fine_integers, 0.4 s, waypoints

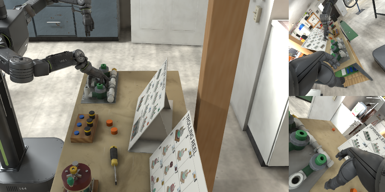R 547 -192 115, -1 0 -100, 98 19 -1, 72, tips 13 -3 104, 20 82 106, 6 82 105, -8 33 54, -18 33 49. L 443 282 203, 1 0 -100, -26 97 0, 31, tips 13 -17 105, 20 -61 105, 6 -61 105, -9 -34 55, -18 -32 50. Base. Camera 745 -1588 995, 3 82 -56, 100 -3 1
54722,-19181,11518,-19953,-24243,111,7230,1258,-310,10437,2033,8178,10562,567,8183,10548,-797,3309,5430,-1793,3261,4902,44284,28154,20288,-4080,31093,-32,3147,1257,-1719,10453,1980,-6140,10525,552,-6112,10547,-858,-3409,5526,-1802,-3240,5019,0,0,0

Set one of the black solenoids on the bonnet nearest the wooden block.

53443,-35399,12188,-15678,-27172,67,7212,1284,-304,10436,2094,8211,10553,568,8164,10548,-796,3402,5504,-1767,3264,4943,44274,28059,20309,-4081,31096,-25,3144,1255,-1699,10490,1975,-6080,10522,550,-6116,10516,-863,-3423,5460,-1777,-3237,5026,-2,6,5
